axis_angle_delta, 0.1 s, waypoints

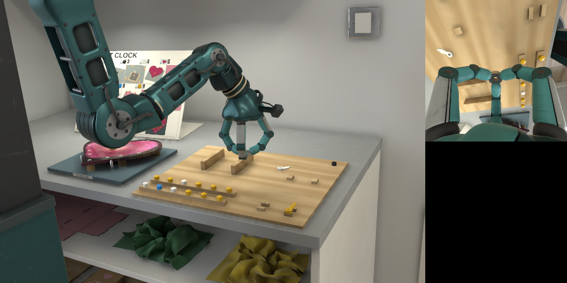R 438 -122 940, 0 0 -100, -81 59 0, 19, tips 0 -19 136, 15 9 136, -15 9 136. Base. Camera -411 -641 1314, 77 55 -32, 56 -82 -7

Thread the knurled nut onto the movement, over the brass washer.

position: 0.0 0.8 0.1; rotation: 0.27 -0.23 -0.93 0.2; gripper: 0.5; thumb: 0.0 0.6 -0.3; index: -0.8 -0.7 -0.7; middle: 0.7 -0.5 -0.5
base: -0.1 0.0 0.0
